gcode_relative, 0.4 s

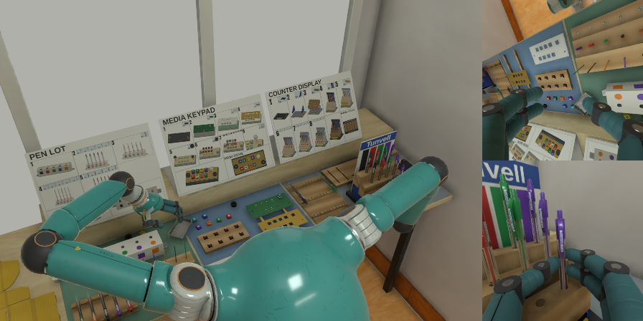R 344 -740 118, 77 -64 2, -64 -77 1, 6, tips 0 -12 145, 12 11 146, -12 11 147. L 421 160 235, 1 -50 -86, 34 82 -47, 50, tips 0 34 145, 12 -33 147, -12 -32 146. Base. Camera -542 394 1259, 69 -35 -63, -45 -89 0

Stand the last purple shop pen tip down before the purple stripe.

T1 G91 G1 X0.0 Y0.0 Z0.0 A0.0 B0.0 C0.0 S7.9
T1 M100 (thumb) 0.0 -11.4 4.1
T1 M100 (index) 0.0 9.2 3.4
T1 M100 (middle) 0.0 9.0 2.4
T2 G91 G1 X0.0 Y0.0 Z0.0 A0.0 B0.0 C0.0 S49.8
